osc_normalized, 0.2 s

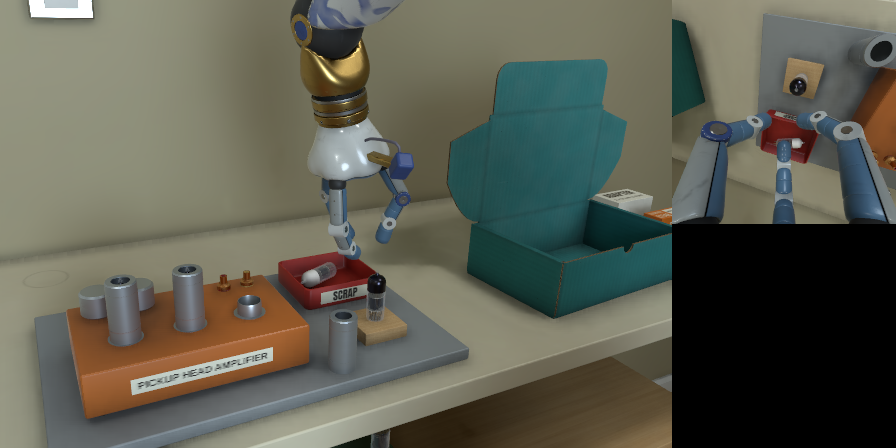R 604 38 920, 4 -23 -97, 42 89 -19, 34, tips 0 -25 147, 22 13 146, -22 13 147. Camera 37 429 1183, 80 -50 -34, -52 -85 3

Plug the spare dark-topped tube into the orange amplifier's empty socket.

[-0.138, 0.008, 0.038, 0.181, 0.007, -0.126, 0.51, 0.000, 0.000, 0.000, 0.000, 0.000, 0.000, 0.000, 0.000, 0.000]
